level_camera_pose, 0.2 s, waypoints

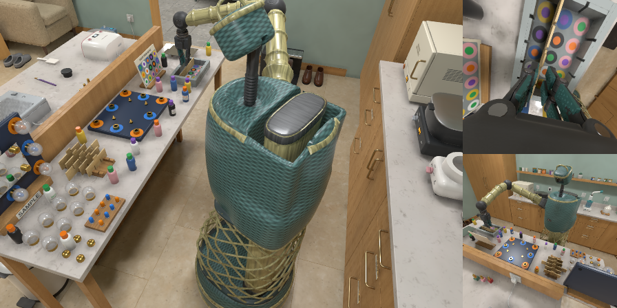R -245 913 1680, 0 100 0, 96 0 -28, 16. Base. Camera 1015, 2 70 71, 100 -2 0
R439728670500600500596500472016 B500500500

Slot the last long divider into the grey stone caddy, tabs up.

R438720668500600500596500472016
